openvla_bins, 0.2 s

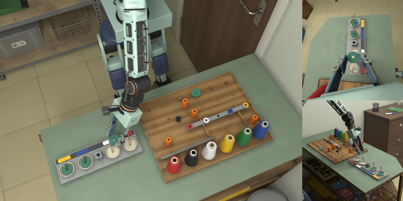R -139 140 1167, -34 68 65, -62 -68 39, 43. Base. Camera 1221, -2 -48 -87

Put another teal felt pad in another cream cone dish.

117 138 130 128 130 131 72 128 128 128
